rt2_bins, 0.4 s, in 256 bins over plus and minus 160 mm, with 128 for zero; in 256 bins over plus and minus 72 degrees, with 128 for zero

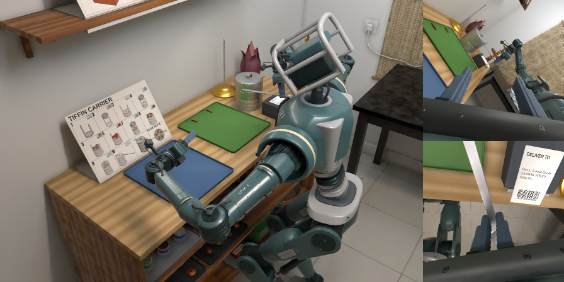R 279 -414 169, -17 -2 -98, 13 -99 0, 10. L 430 194 245, 3 -100 0, -70 -2 71, 68. Base. Camera -226 1173 1050, 40 -72 -57, -88 -48 -3

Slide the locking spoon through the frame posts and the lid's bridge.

0 128 128 128 128 128 128 255 128 128 128 128 128 128 98 123 110 110
